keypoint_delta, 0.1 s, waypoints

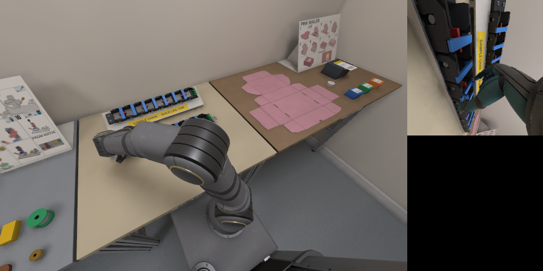R -207 477 387, 63 71 32, -46 0 89, 45, tips 13 -1 105, 13 78 106, 5 36 62. Base. Head -27 52. Camera 1375, 0 78 62, 100 0 0

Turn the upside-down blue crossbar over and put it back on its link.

R500507500496500509504500492t500506500i500492500m500500499 B500500500 E501500
